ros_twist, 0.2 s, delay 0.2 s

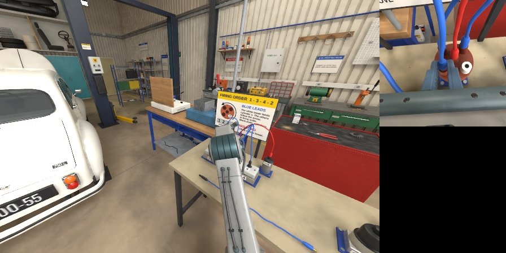R 788 -206 159, 52 -51 -69, -71 -71 -1, 14. Base. Camera 15 147 655, 90 -3 -43, -4 -100 0

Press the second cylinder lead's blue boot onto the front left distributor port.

twist: {linear: {x: 0.002, y: -0.003, z: -0.039}, angular: {x: 0.00, y: 0.00, z: 0.00}}
gripper: {position: 0.000}
cmd_vel: {linear: {x: 0.000, y: 0.000}, angular: {z: 0.00}}
